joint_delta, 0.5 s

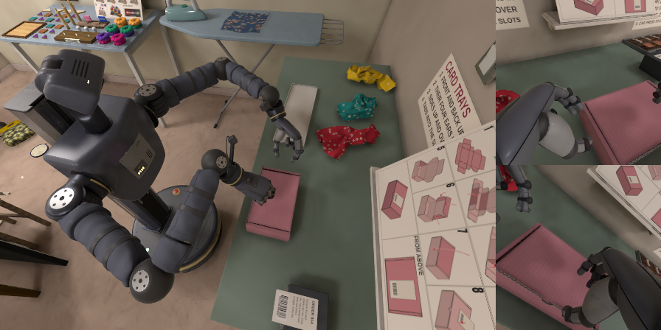R joints 91 23 -77 105 55 -92 75, 554 -12 920, 6 4 -100, 100 5 6, 37, tips 15 11 124, 15 82 126, 7 44 73, -10 39 63, -21 39 58. L joints 86 56 -79 98 92 -47 47, 605 160 921, -5 -61 -79, -99 11 -3, 42, tips 15 -19 124, 23 -76 125, 6 -76 125, -10 -40 65, -21 -39 59. Torso joints 529. Base. Camera 643 -344 1605, -19 53 -83, 96 26 -6

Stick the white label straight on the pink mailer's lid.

R483606498581421543484499t500500500i500500500m500500500r500500503l500500501 L547415496410517405296495t500496500i500503500m500503500r500500501l500500500 B500500500
